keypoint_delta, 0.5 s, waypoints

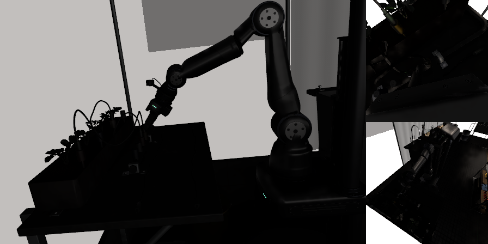R -162 259 940, -58 79 20, 32 0 95, 27. Base. Camera 348, -3 27 96, 99 11 0

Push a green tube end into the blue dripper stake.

R596463449477473452486510440 B500500500
